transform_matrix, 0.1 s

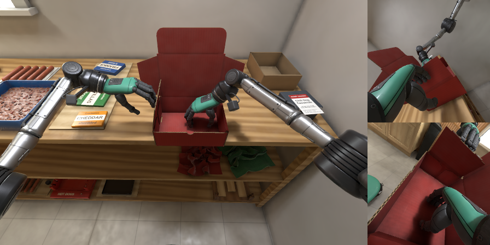R 549 -40 868, -4 -2 -100, 5 100 -2, 53, tips 15 13 124, 21 81 126, 4 80 125, -12 82 122, -27 83 109. L 527 158 970, 2 -50 -87, -6 86 -50, 53, tips 15 -13 124, 21 -81 125, 4 -80 125, -12 -81 121, -27 -83 109. Base. Head 3 43. Camera 114 3 1345, 68 3 -73, 5 -100 0
right matrix: -0.998 0.051 -0.036 0.549 0.052 0.999 -0.016 -0.040 0.035 -0.017 -0.999 0.868; gripper: 0.053; thumb: 0.015 0.013 0.124; index: 0.021 0.081 0.126; middle: 0.004 0.080 0.125; ring: -0.012 0.082 0.122; little: -0.027 0.083 0.109
left matrix: -0.998 -0.062 0.024 0.527 -0.066 0.864 -0.498 0.158 0.010 -0.499 -0.867 0.970; gripper: 0.053; thumb: 0.015 -0.013 0.124; index: 0.021 -0.081 0.125; middle: 0.004 -0.080 0.125; ring: -0.012 -0.081 0.121; little: -0.027 -0.083 0.109
base: 0.000 0.000 0.000
head: 0.045 0.745

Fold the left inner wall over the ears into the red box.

right matrix: -0.997 0.051 -0.052 0.548 0.054 0.998 -0.040 -0.041 0.049 -0.043 -0.998 0.857; gripper: 0.059; index: 0.021 0.082 0.125; middle: 0.004 0.090 0.128
left matrix: -0.998 -0.062 0.022 0.528 -0.065 0.861 -0.504 0.158 0.012 -0.504 -0.863 0.968; gripper: 0.054; middle: 0.004 -0.082 0.125; ring: -0.012 -0.082 0.121
